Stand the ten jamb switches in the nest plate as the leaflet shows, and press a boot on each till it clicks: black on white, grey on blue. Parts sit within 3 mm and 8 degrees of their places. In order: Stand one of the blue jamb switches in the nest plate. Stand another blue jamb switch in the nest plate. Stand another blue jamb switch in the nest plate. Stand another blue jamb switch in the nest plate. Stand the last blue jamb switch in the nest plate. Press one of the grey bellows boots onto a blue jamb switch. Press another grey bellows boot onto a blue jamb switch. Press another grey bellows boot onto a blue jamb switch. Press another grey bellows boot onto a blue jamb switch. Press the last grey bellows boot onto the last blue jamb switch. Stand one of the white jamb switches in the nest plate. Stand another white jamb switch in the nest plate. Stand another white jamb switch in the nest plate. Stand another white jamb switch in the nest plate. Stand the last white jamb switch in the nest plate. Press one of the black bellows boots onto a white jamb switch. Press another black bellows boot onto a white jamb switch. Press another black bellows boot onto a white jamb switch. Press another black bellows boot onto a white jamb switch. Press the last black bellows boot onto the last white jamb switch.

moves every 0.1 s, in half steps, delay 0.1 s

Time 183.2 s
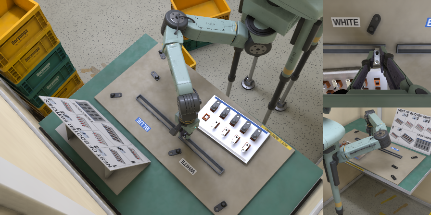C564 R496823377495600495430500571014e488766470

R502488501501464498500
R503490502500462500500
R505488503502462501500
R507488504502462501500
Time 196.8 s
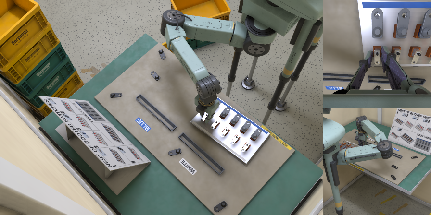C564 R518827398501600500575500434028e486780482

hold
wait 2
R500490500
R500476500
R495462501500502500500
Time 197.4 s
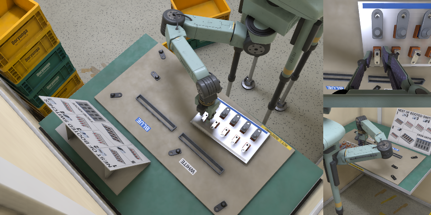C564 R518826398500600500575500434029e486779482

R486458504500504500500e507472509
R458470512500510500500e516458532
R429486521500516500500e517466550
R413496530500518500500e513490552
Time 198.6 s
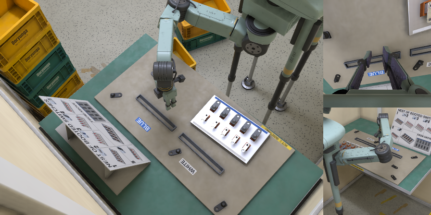C564 R476819412500600500551500414029e491774500

R414502528502518501500
R416502527501518503500
R415502526501518503500
R412500527499520502500
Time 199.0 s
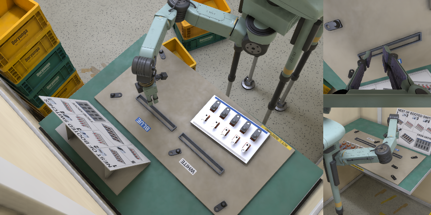C564 R458819418501600500538500408029e491775500

R413500525499520502500
R410500526501518503500
R411500524502518501500
R413500525502518501500
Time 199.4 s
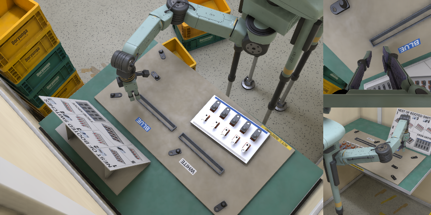C564 R439819424501600500525500403029e490776496

R415502526501518503500
R422512526498518503500
R431526522499518502500
R455542513501514503500
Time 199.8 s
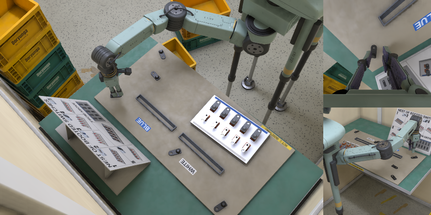C564 R421820430501600500511500401029e488776488

R481548500501508503500
R497542498501504503500
R503530499
R502514501
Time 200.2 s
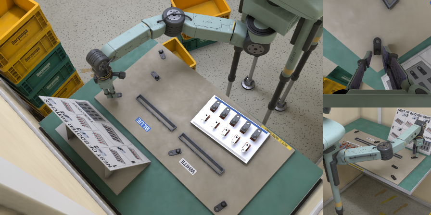C564 R415829432501600500504500400029e486781485

R500504500
hold
hold
R499502497
R498506496
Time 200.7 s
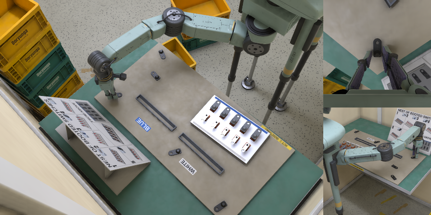C564 R415831432500600500504500400029e486782486

R497508498
R497508501500502500500
R500506500
R502506501500500500500
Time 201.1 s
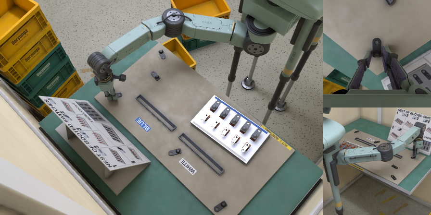C564 R414832432500600500503500400029e486782486

R502508501
R500508500
hold
hold
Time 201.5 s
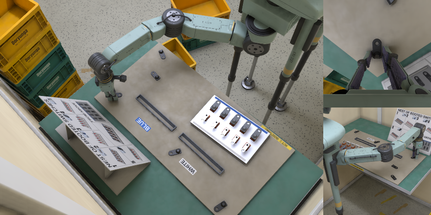C564 R415834432500600500503500400029e486783486

hold
R500500500500500500483
hold
hold
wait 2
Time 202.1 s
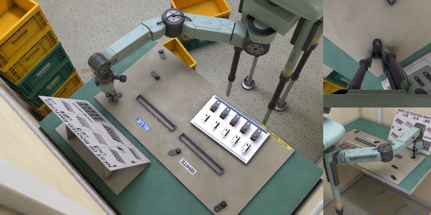C564 R415834432500600500503500400023e486783486

hold
hold
hold
hold
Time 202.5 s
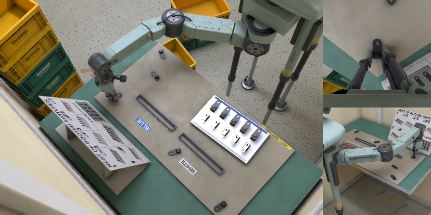C564 R415834432500600500503500400022e486783486

hold
R500488500
R500474500
R500458500
R502448501500502500500
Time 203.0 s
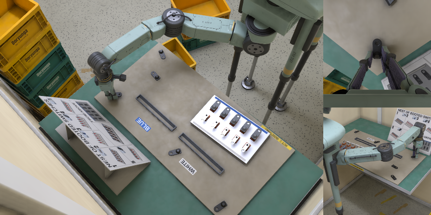C564 R415831432500600500503500400022e486782486

R513442494500516500500
R531446486500530500500
R550466478500536500500
R561490476501538498500
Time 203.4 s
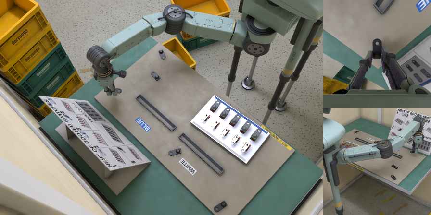C564 R418820430499600500492500400022e487776486

R569500474499538497500
R572502473499538497500
R575500472499538497500
R572498473501538498500
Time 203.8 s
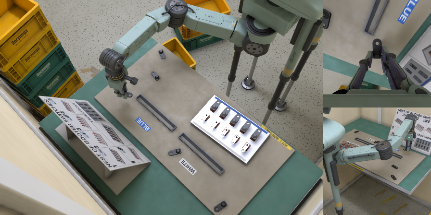C564 R432818425500600500465500406022e489774493

R572500473498538499500
R574500474498538499500
R576500473499538497500
R573500471501538498500
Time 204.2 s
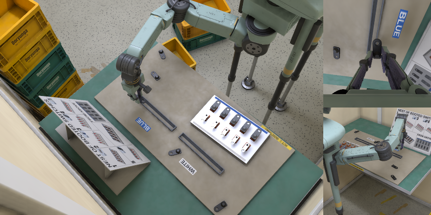C564 R447818419499600500440499420022e491772497

R571502470501538498500
R572502468498538499500
R571500470498538499500
R570498472499538497500
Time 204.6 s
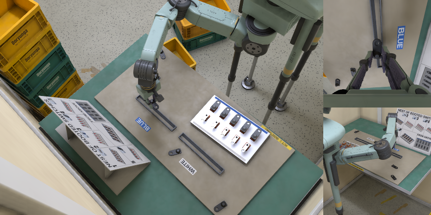C564 R463819412499600500420500440022e492769497

R570498472499538497500
R574500469500538500500
R571500470500536500500
R573500471499538497500
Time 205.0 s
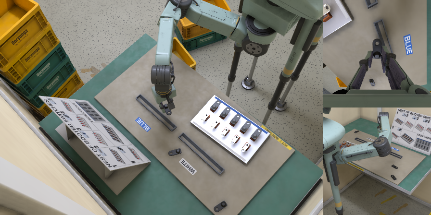C564 R478818406500600500406500465022e493764495

R569498474499538497500e494500478
R570498472500538500500e492506474
R569500469500536500500e495494469
R571500470500538500500e493496465
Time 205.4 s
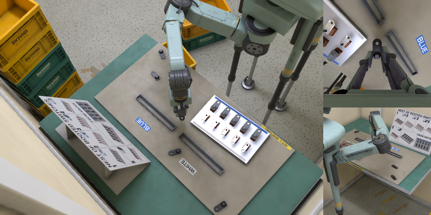C564 R494818400500600500400500492022e492763490

R571498470498538499500e490506462
R568498471499538497500e493502461
R570500472501538498500e491508453
R573498471500538500500e493504449
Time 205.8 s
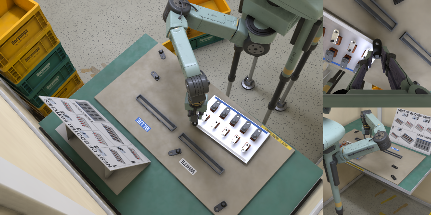C564 R509818394500600500402500520022e491762482

R574500474500536500500e497498450
R574500474500538500500e496504444
R572500473498538499500e500500444
R570500472499536497500e502502441
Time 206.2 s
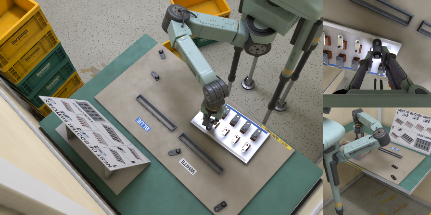C564 R524818388499600500411499546022e490762471

R558506476501528498500e498516445
R543516482500520500500e498516457
R522522490500512500500e499510478
R508522498
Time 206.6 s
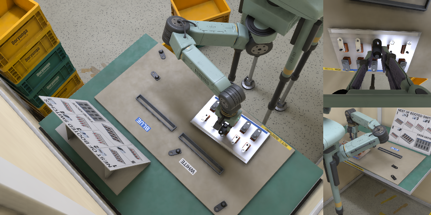C564 R537819382500600500423500564022e490764459

R500514500
R500506500
hold
hold
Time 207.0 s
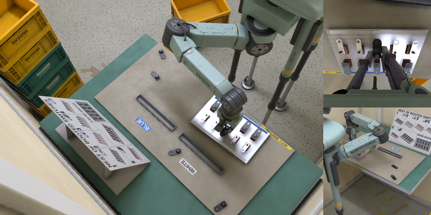C564 R538822382500600500425500566022e489765458

R498502499
hold
R499504497
R499506497
R498508499
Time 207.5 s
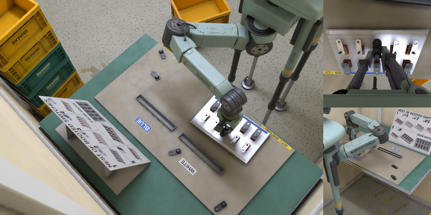C564 R538823382500600500425500566022e489765458

R499508502
R499508502
R499508502
hold
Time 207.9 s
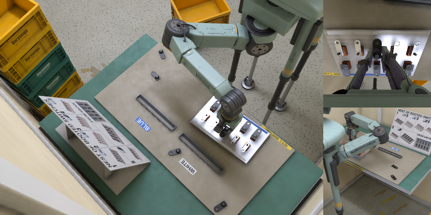C564 R538825382500600500425500566022e489766458

hold
hold
R501502498
hold
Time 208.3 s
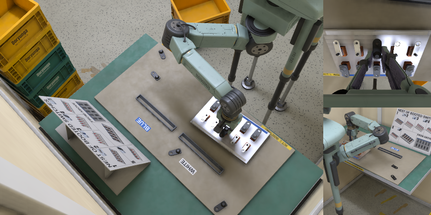C564 R538825382500600500425500566022e489767458

R501504498
R500506500
R500506500
R500508500
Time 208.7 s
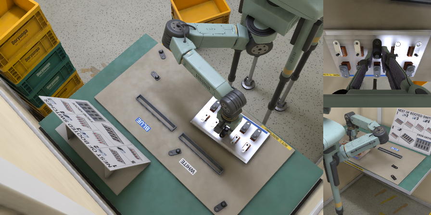C564 R538826382500600500425500566022e489767458

R500510500
R500512500
R500514500
R500516500
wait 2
R500510500500500500500
R500506500
R500502500
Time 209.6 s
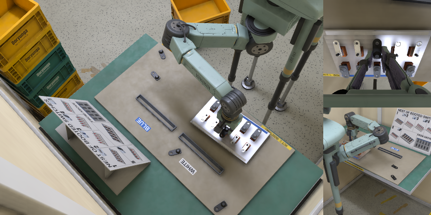C564 R538826382500600500425500566022e489767458

R501498498
R500496500
R500494500
hold
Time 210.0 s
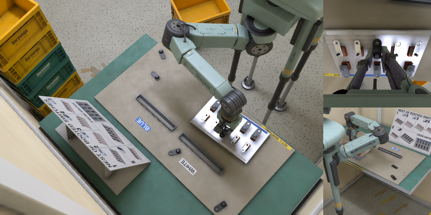C564 R538825382500600500425500566022e489766458

hold
hold
R500504500
R502506501
R502508501
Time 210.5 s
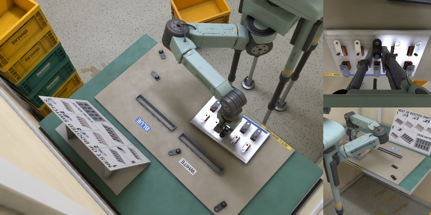C564 R538825382500600500425500566022e489766458

R502506501
hold
hold
R500504500500500500515
R500504500500500500509
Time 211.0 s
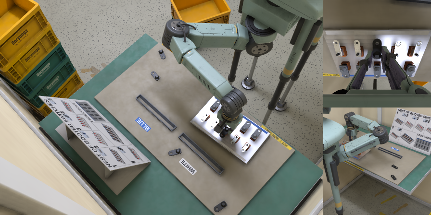C564 R538826382500600500425500566022e489766458

hold
R502502501
hold
R500500500
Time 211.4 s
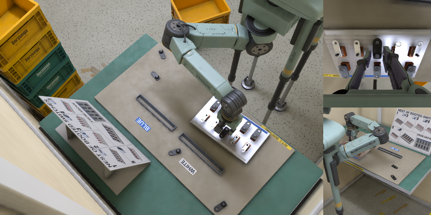C564 R538826382500600500425500566031e489767458

hold
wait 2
R500490500
R499478502
R493466508500498500500
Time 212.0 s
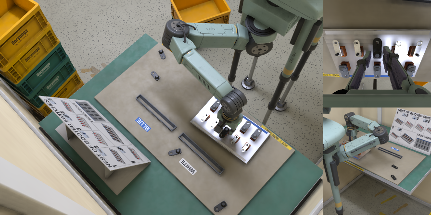C564 R538826382500600500425500566031e489766458

R487462518500494500500
R472474539500488500500
R459490562500484500500
R451500575501480498500
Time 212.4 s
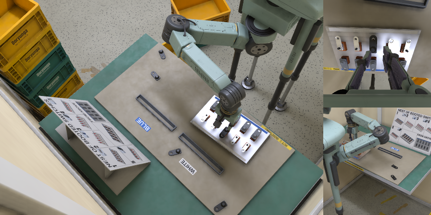C564 R535819386500600499422500562031e489764464

R451502578501478498500e493538594
R451500575502478501500e499538592
R451500575502480501500e508530593
R452500574502480501500e523502599
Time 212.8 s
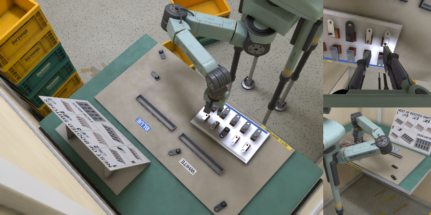C564 R525819402500600499413501550031e488772484

R453500572502480501500e527500595
R452500574502478501500e536498596
R452500574501478498500e543498593
R452498574501480498500e544504587
